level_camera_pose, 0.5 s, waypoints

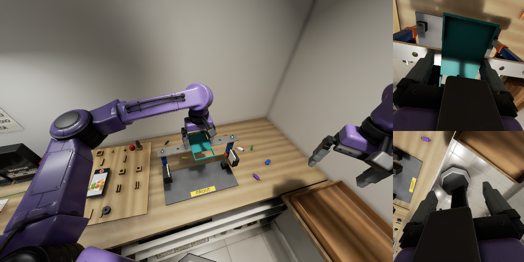R 363 326 197, 0 100 0, 84 0 -55, 94. L 7 431 388, 0 100 1, 97 0 26, 94. Base. Camera 683, 0 69 73, 100 0 0
R591581299500600500584500445094 L502608347500600501597500526094 B500500500

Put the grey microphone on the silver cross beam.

R591582300 L491602352500600500597500524094
